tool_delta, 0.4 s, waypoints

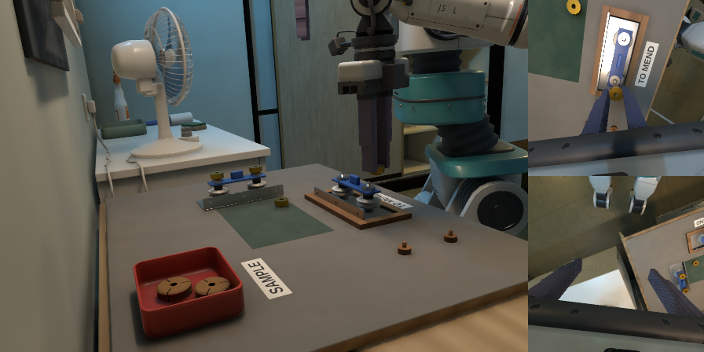R 111 -80 1179, 0 100 0, -16 0 -99, 128. L 174 166 696, 0 100 0, 75 0 66, 25. Base. Camera 273, -2 24 97, 100 8 0

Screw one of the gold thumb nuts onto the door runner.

R500500500 L512500505499500500475 B500500500
